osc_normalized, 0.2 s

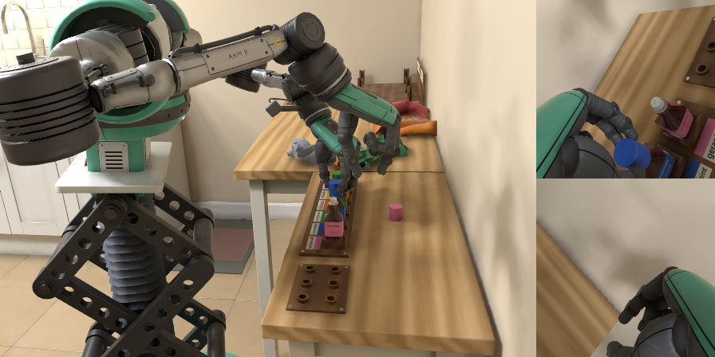R 404 -329 253, 0 1 -100, 100 0 0, 11, tips 15 29 124, 15 65 126, 6 44 74, -10 40 66, -21 39 60. L 414 -42 113, -1 1 -100, -62 79 1, 24, tips 15 -26 124, 24 -65 125, 6 -65 126, -10 -41 64, -21 -39 57. Camera 199 -1050 524, 7 93 -35, 99 -10 -7

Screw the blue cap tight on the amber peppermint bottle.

[0.000, 0.000, 0.000, 0.000, 0.000, 0.000, 0.79, 0.000, 0.000, 0.000, 0.000, 0.000, 0.000, 0.000, 0.000, 0.000, 0.000, 0.000, 0.000, 0.000, 0.000, 0.000, 0.003, 0.001, -0.002, -0.002, 0.010, -0.447, 0.58, 0.000, 0.000, 0.000, 0.000, 0.000, 0.000, 0.000, 0.000, 0.000, 0.000, 0.000, 0.000, 0.000, 0.000, 0.000]
